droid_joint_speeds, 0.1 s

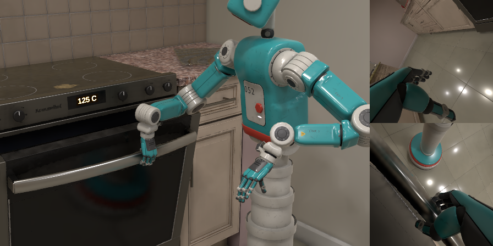R joints 28 38 -29 91 37 -95 -80, 325 -257 725, 14 -67 -73, -17 70 -69, 25, tips 11 10 81, 16 44 82, 3 44 82, -8 45 80, -18 45 72. L joints -28 60 1 139 20 -60 48, 253 214 776, 0 0 -100, -100 0 0, 63, tips 10 8 81, 14 -69 82, 3 -70 83, -8 -70 80, -19 -69 68. Torso joints 295. Camera 940 1089 1314, -47 -83 -30, -87 50 -1

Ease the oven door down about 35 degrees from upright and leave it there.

[-0.06, -0.60, -0.45, -0.07, -0.69, -0.02, 0.51, 0.85, 0.000, 0.000, 0.000, 0.000, 0.000, 0.000, 0.000, 0.000, 0.000, 0.000, 0.000, 0.000, 0.000, 0.000, 0.000, 0.04, -0.01, -0.04, 0.00, -0.01, -0.03, 0.00, 0.00, 0.000, 0.000, 0.000, 0.000, 0.000, 0.000, 0.000, 0.000, 0.000, 0.000, 0.000, 0.000, 0.000, 0.000, 0.000, 0.001]
